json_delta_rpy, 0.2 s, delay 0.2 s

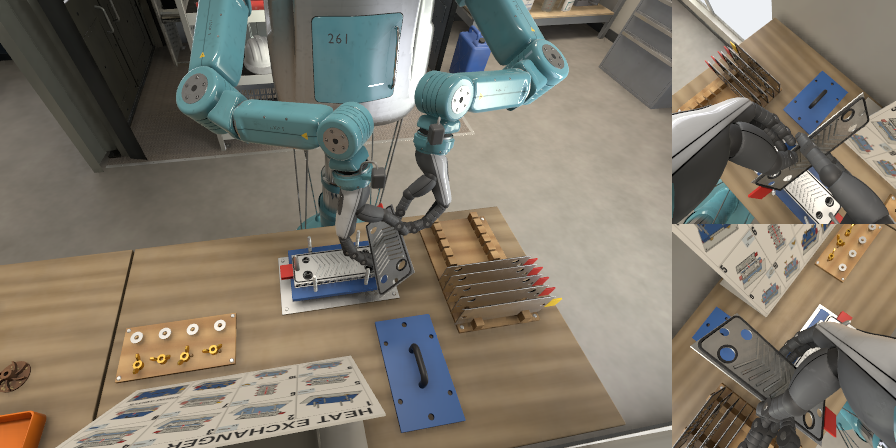R 548 -24 219, 25 71 -65, 13 -69 -71, 71, tips 15 4 125, 24 90 126, 7 90 125. L 518 11 242, 22 -69 -68, -32 -72 62, 6, tips 15 -40 124, 24 -62 125, 7 -61 125. Base. Camera 885 -176 733, -61 11 -79, 16 99 2

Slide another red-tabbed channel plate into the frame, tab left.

{"right": {"position": {"x": -9.3, "y": -10.3, "z": -10.2}, "rotation": {"roll": -8.1, "pitch": -2.8, "yaw": 12.5}, "grip": 0.59}, "left": {"position": {"x": 2.3, "y": 39.8, "z": -13.0}, "rotation": {"roll": 8.8, "pitch": -3.7, "yaw": -10.3}, "grip": 0.12, "thumb": {"thumb_x": 0.0, "thumb_y": 1.2, "thumb_z": 1.0}}}
